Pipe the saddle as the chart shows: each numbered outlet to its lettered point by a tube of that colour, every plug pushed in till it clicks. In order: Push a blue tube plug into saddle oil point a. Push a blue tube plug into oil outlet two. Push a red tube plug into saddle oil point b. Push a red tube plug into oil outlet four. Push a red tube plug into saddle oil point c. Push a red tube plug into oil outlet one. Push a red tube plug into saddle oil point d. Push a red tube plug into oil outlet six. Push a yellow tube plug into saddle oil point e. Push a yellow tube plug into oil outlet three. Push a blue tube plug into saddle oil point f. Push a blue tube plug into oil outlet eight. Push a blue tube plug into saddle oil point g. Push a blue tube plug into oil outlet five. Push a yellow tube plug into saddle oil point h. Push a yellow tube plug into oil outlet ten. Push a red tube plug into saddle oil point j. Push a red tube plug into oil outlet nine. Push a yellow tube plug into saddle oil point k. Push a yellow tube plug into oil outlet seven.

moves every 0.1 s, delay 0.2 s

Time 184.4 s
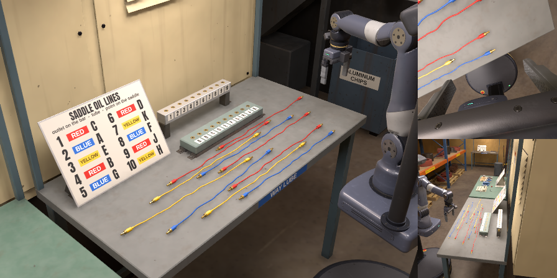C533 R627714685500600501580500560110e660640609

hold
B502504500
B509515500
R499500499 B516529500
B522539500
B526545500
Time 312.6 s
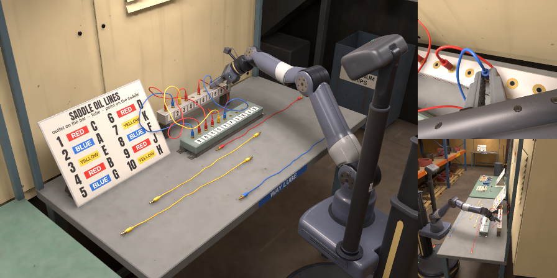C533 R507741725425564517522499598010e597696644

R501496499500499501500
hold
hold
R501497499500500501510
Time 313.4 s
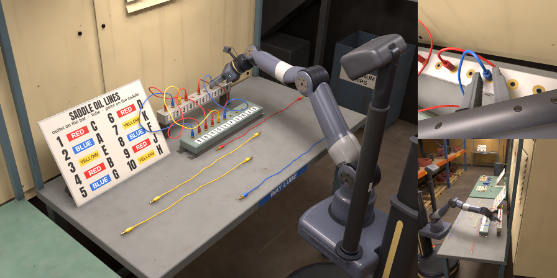C533 R507739725425564516521500598019e597696645

R530461491500499498500
R541459486499495493500
R547468481498491487505
R553482477498488482500
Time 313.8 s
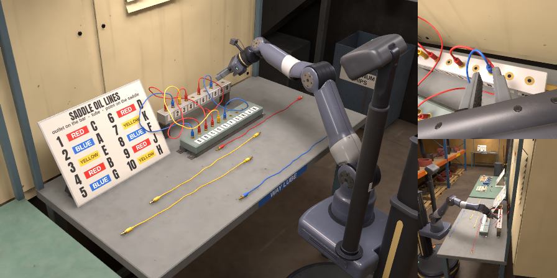C533 R516728723425565516521500598019e603690641

R554496472498485479500
R555507471499484477500
R555514470500484476500
R554518470501484477500
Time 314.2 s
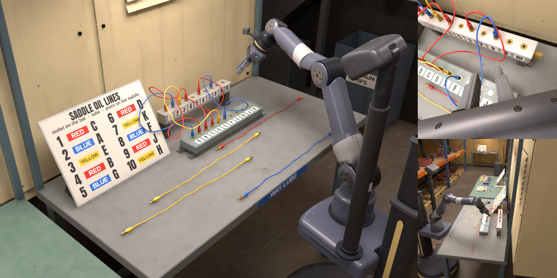C533 R538719713442581503504499600024e609685637

R554520470503483477500
R553520471505484477500
R552520472506484477500
R553521472507484477500
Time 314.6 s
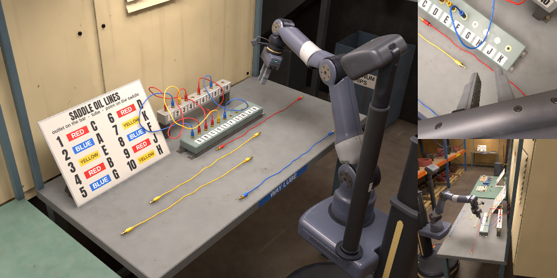C533 R561727701473596495479499598024e614678628

R552522471508484478500
R551523471510484478500
R551523473511484479500
R551523473512484480500
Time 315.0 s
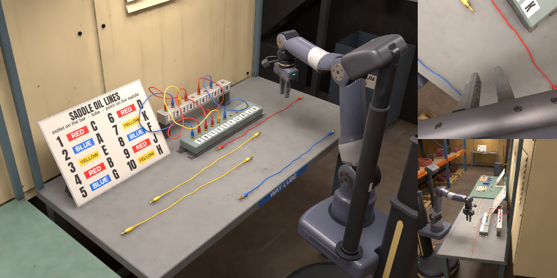C533 R584736689506600504457499590024e621671613

R551525473513483481500
R548527475515484482500
R546529478515485483500
R538530483514486485500
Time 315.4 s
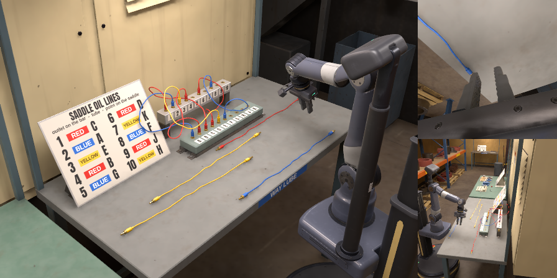C533 R606746677531591526436499577024e630666594

R529529489513488488500
R516522496509492493500
R507515501504496497500
R502508502
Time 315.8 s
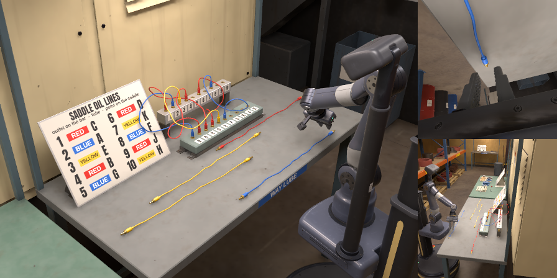C533 R623759670541574553421500562024e638666583

hold
hold
hold
hold
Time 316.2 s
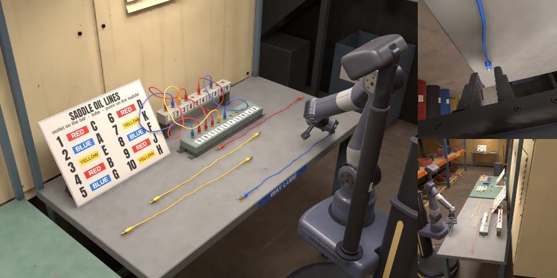C533 R624763670541571557419499559024e636666584

hold
R500501501
hold
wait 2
R506507511500507500500
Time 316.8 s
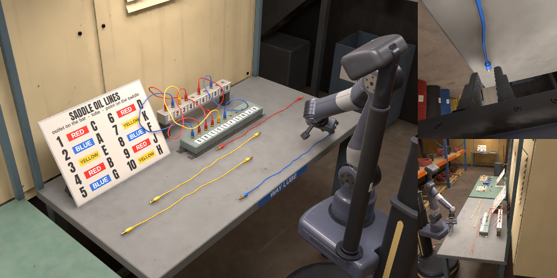C533 R624763671541571557419500559024e636666585

R512514520500512499500
R513515520500509499500
R511511512
R507508507
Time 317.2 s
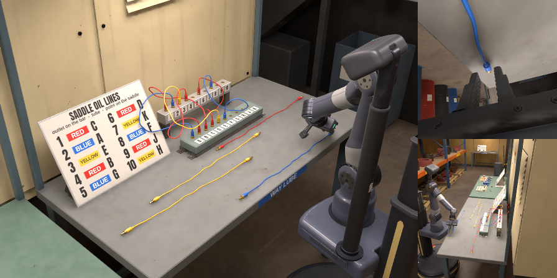C533 R627767675547571553425500566024e631666592

R504507503
R502505501
R501503500
hold
